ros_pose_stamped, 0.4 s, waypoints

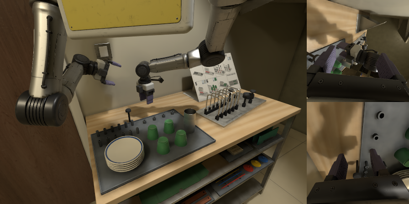R 296 86 117, 0 0 -100, -59 -81 0, 54. L 280 244 266, 66 -61 -44, 24 -39 89, 94. Base. Camera -415 -164 474, 86 25 -45, 25 -97 -6
right_pose: {position: {x: 0.2961, y: 0.0860, z: 0.1170}, orientation: {x: -0.951, y: 0.311, z: -0.001, w: 0.000}}
right_gripper: {position: 0.0536}
left_pose: {position: {x: 0.2798, y: 0.2445, z: 0.2658}, orientation: {x: 0.798, y: 0.292, z: 0.239, w: 0.470}}
left_gripper: {position: 0.0940}
base: {forward: 0.0000, left: 0.0000, turn_left: 0.000}

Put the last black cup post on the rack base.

right_pose: {position: {x: 0.2923, y: 0.0906, z: 0.1168}, orientation: {x: -0.951, y: 0.310, z: 0.001, w: 0.001}}
left_pose: {position: {x: 0.2768, y: 0.2482, z: 0.2662}, orientation: {x: 0.799, y: 0.292, z: 0.239, w: 0.468}}
base: {forward: -0.0538, left: 0.0638, turn_left: 0.000}
